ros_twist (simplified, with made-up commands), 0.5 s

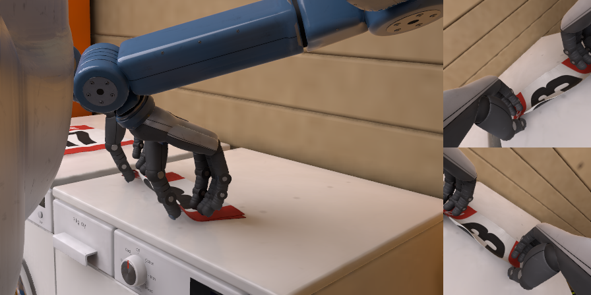R 615 -190 29, 7 -10 -99, 58 -81 13, 24, tips 21 43 177, 30 88 178, 5 89 178, -18 86 174, -41 91 156. L 805 -63 29, 8 -10 -99, -57 81 -13, 19, tips 22 -46 177, 30 -88 179, 5 -86 177, -18 -86 173, -40 -89 156. Camera -275 -304 349, 97 6 -23, 7 -100 4

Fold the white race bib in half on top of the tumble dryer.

right_twist: {linear: {x: -0.021, y: 0.029, z: -0.002}, angular: {x: 0.16, y: 0.12, z: 0.00}}
right_gripper: {position: 0.040}
right_thumb: {thumb_x: 0.000, thumb_y: 0.000, thumb_z: 0.000}
right_index: {index_x: 0.000, index_y: 0.002, index_z: -0.001}
right_middle: {middle_x: 0.000, middle_y: 0.009, middle_z: -0.001}
right_ring: {ring_x: 0.000, ring_y: 0.010, ring_z: 0.000}
right_little: {little_x: 0.001, little_y: 0.002, little_z: -0.001}
left_twist: {linear: {x: -0.021, y: 0.030, z: -0.002}, angular: {x: 0.17, y: 0.12, z: 0.00}}
left_gripper: {position: 0.041}
left_thumb: {thumb_x: 0.000, thumb_y: 0.003, thumb_z: 0.000}
left_index: {index_x: 0.001, index_y: -0.002, index_z: -0.002}
left_middle: {middle_x: 0.000, middle_y: -0.006, middle_z: -0.001}
left_ring: {ring_x: 0.000, ring_y: -0.009, ring_z: -0.001}
left_little: {little_x: 0.001, little_y: -0.008, little_z: -0.001}
